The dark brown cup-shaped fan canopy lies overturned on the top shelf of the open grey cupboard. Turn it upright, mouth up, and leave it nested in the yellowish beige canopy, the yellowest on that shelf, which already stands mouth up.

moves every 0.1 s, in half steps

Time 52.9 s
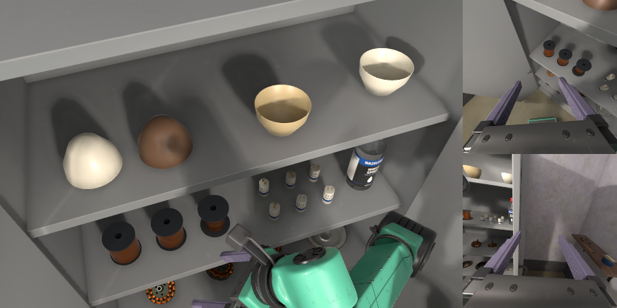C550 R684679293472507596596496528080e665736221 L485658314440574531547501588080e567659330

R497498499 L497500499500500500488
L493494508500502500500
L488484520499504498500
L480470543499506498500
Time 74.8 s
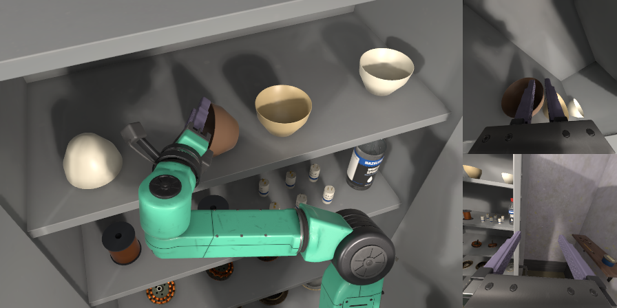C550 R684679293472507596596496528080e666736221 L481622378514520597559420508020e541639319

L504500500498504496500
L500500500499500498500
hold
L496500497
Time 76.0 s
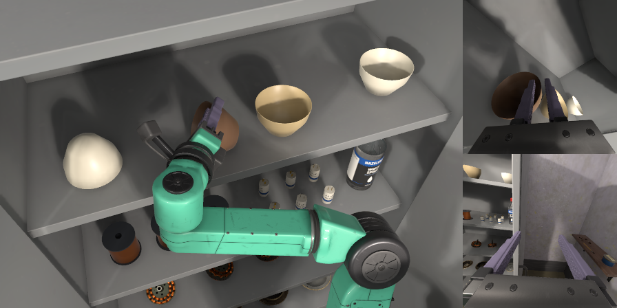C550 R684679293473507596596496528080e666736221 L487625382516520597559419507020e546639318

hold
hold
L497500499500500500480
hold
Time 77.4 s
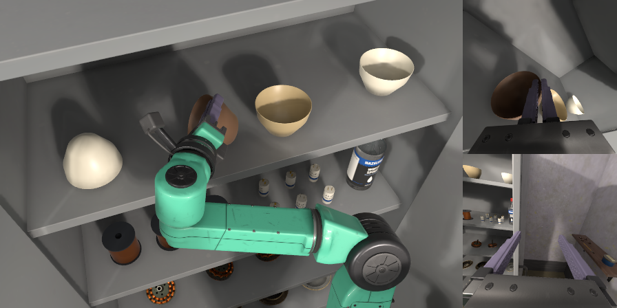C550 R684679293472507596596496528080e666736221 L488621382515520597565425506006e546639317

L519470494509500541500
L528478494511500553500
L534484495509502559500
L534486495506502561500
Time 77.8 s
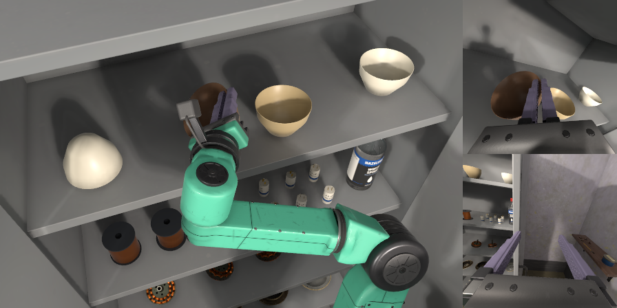C550 R684679293473507596596496528080e666736221 L494616381508518598589455501006e553641318

L531486494506502561500
L530486493505500559500
L530486493504500557500
L528486494503500555500
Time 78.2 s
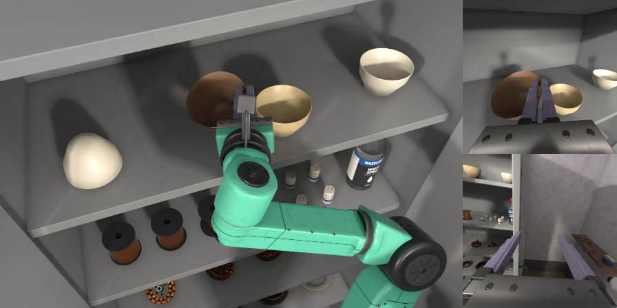C550 R684679293473507596596496528080e666736221 L500614380501516599600493500006e561645320

L520490496502500542500
L511494496500500525500
L503496496500502512500
hold
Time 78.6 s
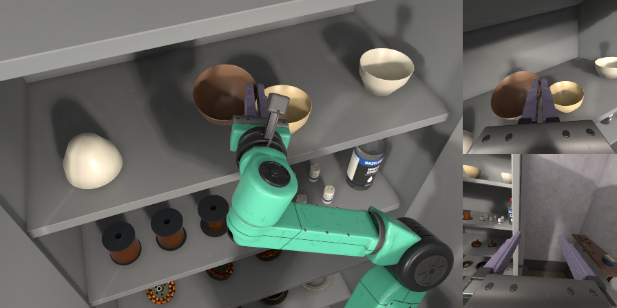C550 R684679293472507596596496528080e666736221 L504612380498515599599515500006e564648320

hold
hold
L515498507500492500500e516518512
L536496519498484501500e530540525
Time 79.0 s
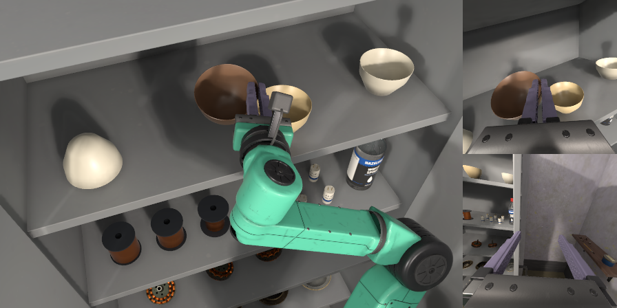C550 R684679293472507596596496528080e666736221 L505612380496515599599515502006e565649321

L563492536496476500500e533566544
L583492548495470498500e525580555
L587498550493470499500e513580552
L575506546490474499500e503556535
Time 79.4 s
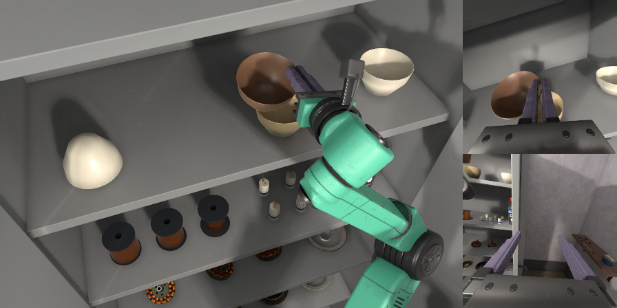C550 R685679293473507596596496528080e666736221 L524611391473521594596516524006e571664331

L545524532486484496500
L520538519485494493500
L507544512485498493500
L503546510483500493500
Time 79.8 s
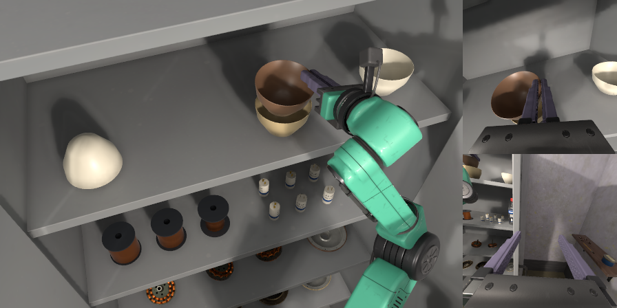C550 R684679293473507596596496528080e665736221 L529620395469532589595515527006e572669333

L500542509481500494500
L498534505483500493500
L496526502485500494500
L496518500489500497500
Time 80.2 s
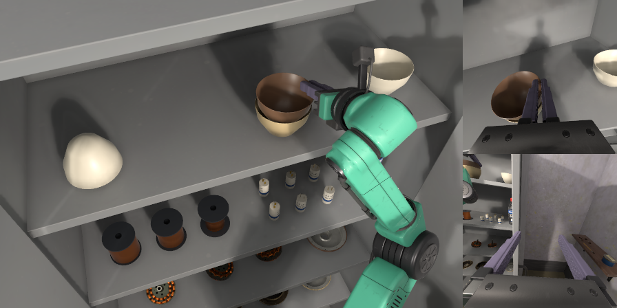C550 R684679293472507596596496528080e665736221 L530627397471544585596514526006e572669333

L495508498495500498500
hold
hold
hold
L496500497500500500518
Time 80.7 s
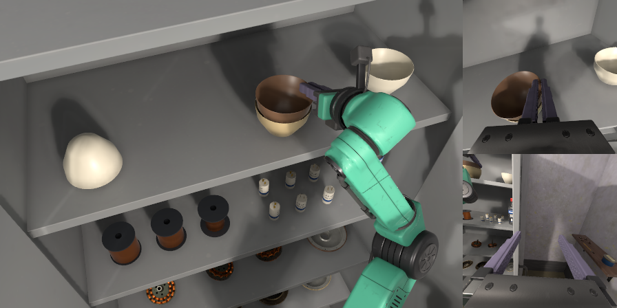C550 R684679293472507596596496528080e665736221 L529627397471545584596514525006e571669333

hold
hold
hold
L497496499
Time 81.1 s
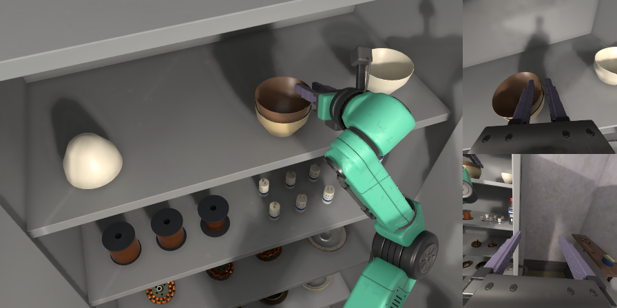C550 R684679293472507596596496528080e665736221 L529627397471545584596514525024e571669333

L498486496504500500500
L496474489510500501500
L487462473515500506500
L472456456515500507540
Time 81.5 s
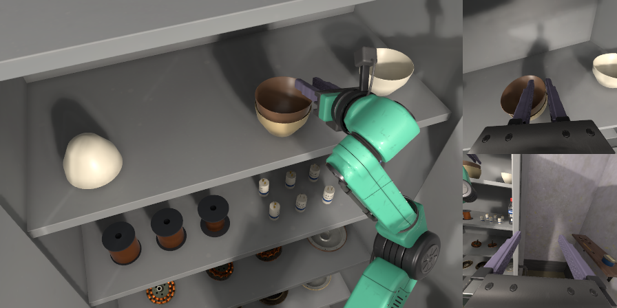C550 R684679293472507596596496528080e665736221 L528621393470538587595515526024e572668333

L445466437514500504540
L419480419510500501540e479478503
L408488411508500502524
L411490417505500502500
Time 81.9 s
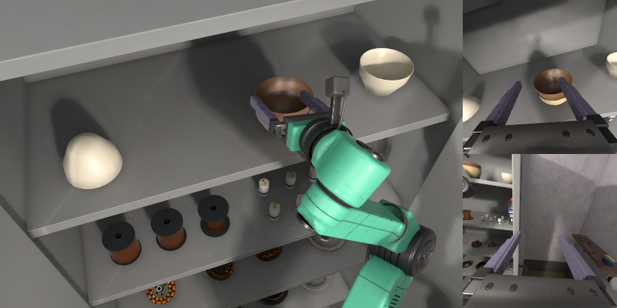C550 R684679293472507596596496528080e665736221 L512617376469530590595515527080e568663332

L431494437503500501500e482466487
L457496460e497472481
L482498480501498502500e504486486
L493500492
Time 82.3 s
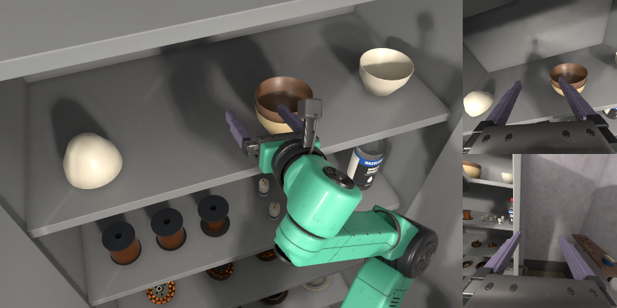C550 R684679293472507596596496528080e666736221 L504616369469529591595515528080e566657330

L497500499
hold
hold
hold
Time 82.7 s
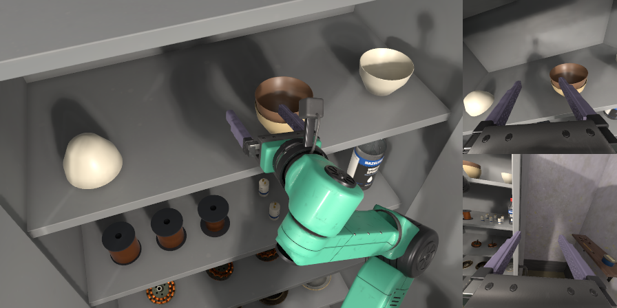C550 R684679293472507596596496528080e666736221 L505616369469529590595515528080e566658330

L495498496
hold
hold
L496500500
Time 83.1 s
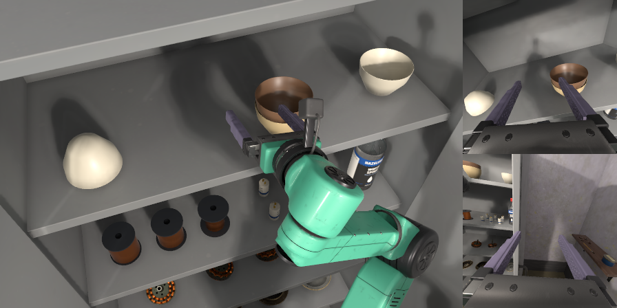C550 R684679293472507596596496528080e666736221 L504616369469529590595515528080e566657329

hold
hold
L489500483
L480500468500496500500
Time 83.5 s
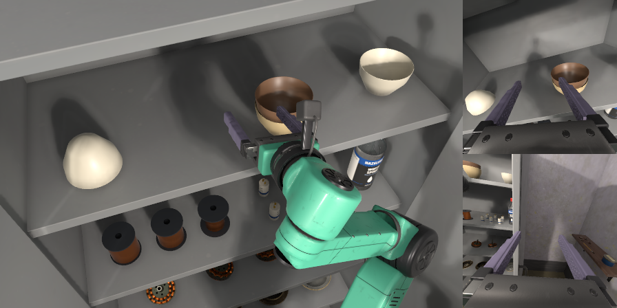C550 R684679293472507596596496528080e666736221 L503616367468529590595515528080e566657329

L466498446500492500500
L455498431499490498500e491472480
L452500424499490498500e497468470
L456500428500490500500
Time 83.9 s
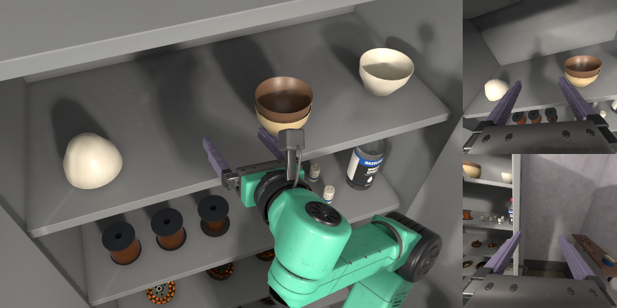C550 R684679293472507596596496528080e666736221 L494616353462529588593515535080e564652325

L467500448500492500500
L478500469
L488500486
hold
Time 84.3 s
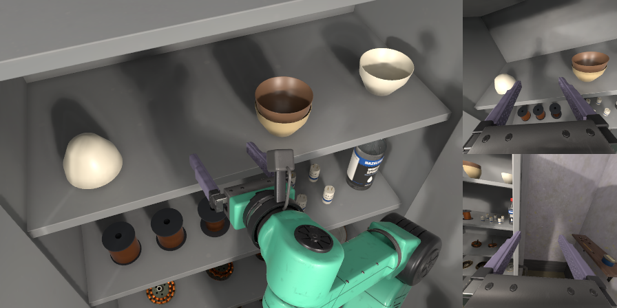C550 R684679293472507596596496528080e666736221 L491616347460529587592515537080e562649323

hold
hold
L496500497
hold
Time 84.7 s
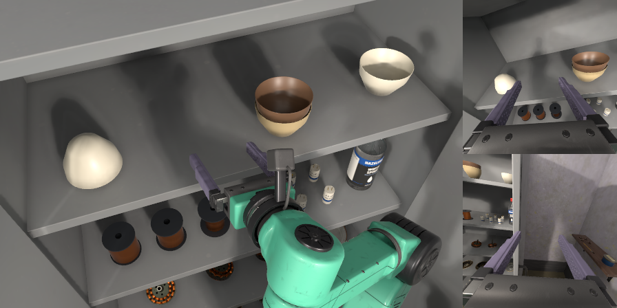C550 R684679293472507596596496528080e666736221 L491616347460529587592515537080e562649323

L497500499
hold
hold
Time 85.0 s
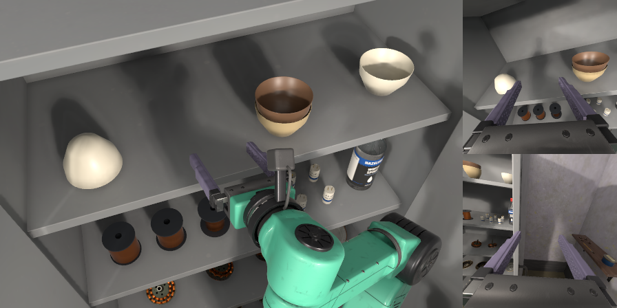C550 R684679293472507596596496528080e666736221 L491616347460529587592515537080e562649323

hold
hold
hold
hold
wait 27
done
